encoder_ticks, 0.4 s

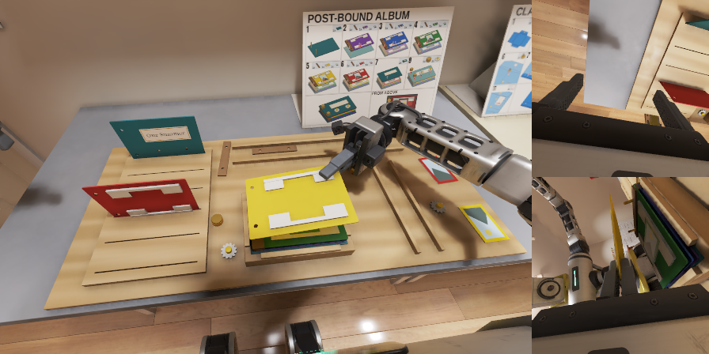R joints 46 47 -57 77 -36 98 -6, 367 -156 129, -54 83 -12, 1 -14 -99, 5. L joints 106 72 -97 89 -85 99 16, 434 435 215, 0 0 -100, -1 -100 0, 110. Torso joints 398. Base. Head -7 52. Camera 115 -9 464, 61 -8 -79, -12 -99 0
2566,2579,1397,2923,1639,3163,1979,5,3252,2869,949,3062,1080,3170,2233,110,398,0,0,2048,1968,2638

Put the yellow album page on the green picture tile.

2558,2568,1390,2898,1629,3170,1964,0,3252,2869,949,3062,1080,3171,2233,110,398,0,0,2048,1968,2638
